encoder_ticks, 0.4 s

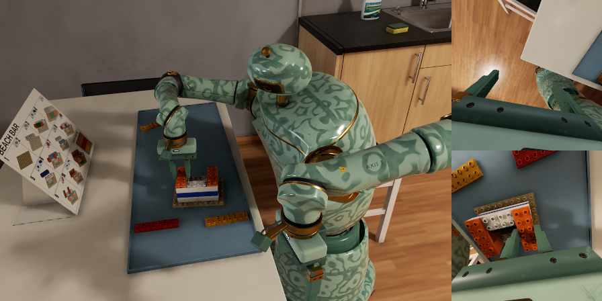R joints 121 29 -85 115 -119 117 -27, 488 -83 88, -1 0 -100, 96 -28 -1, 31. L joints 53 141 -23 126 163 -94 35, 352 433 194, 0 0 -100, 0 -100 0, 110. Torso joints 98. Base. Camera 590 838 792, -22 -80 -56, -95 29 -5
3424,2376,1084,3352,696,3383,1745,31,2646,3654,1784,3479,3902,980,2447,110,98,0,0,2048

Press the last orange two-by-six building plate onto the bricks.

3422,2377,1083,3355,695,3382,1747,21,2646,3654,1784,3478,3902,980,2447,110,98,0,0,2048
